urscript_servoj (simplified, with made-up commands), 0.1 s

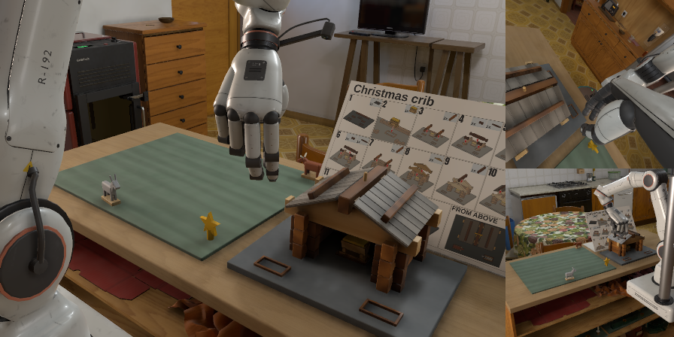R joints -7 16 95 -51 118 122, 514 -4 184, 13 4 -99, -88 -46 -13, 17, tips 21 48 177, 33 86 178, 9 85 177, -14 57 94, -30 55 85. Torso joints 474. Base. Camera -101 -455 502, 72 57 -39, 62 -78 1
servoj([-0.1239, 0.2819, 1.6640, -0.8906, 2.0632, 2.1247])
rq_move(223)
set_thumb([0.021, 0.048, 0.177])
set_index([0.033, 0.086, 0.178])
set_middle([0.009, 0.085, 0.177])
set_ring([-0.014, 0.057, 0.094])
set_little([-0.030, 0.055, 0.085])
set_torso([0.474])
set_base([0.000, 0.000, 0.0000])

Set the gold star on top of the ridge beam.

servoj([-0.1615, 0.3290, 1.6435, -0.8323, 2.1238, 2.2578])
set_thumb([0.021, 0.047, 0.176])
set_index([0.034, 0.087, 0.178])
set_middle([0.009, 0.086, 0.177])
set_little([-0.030, 0.055, 0.084])
set_base([0.000, 0.000, -0.0003])
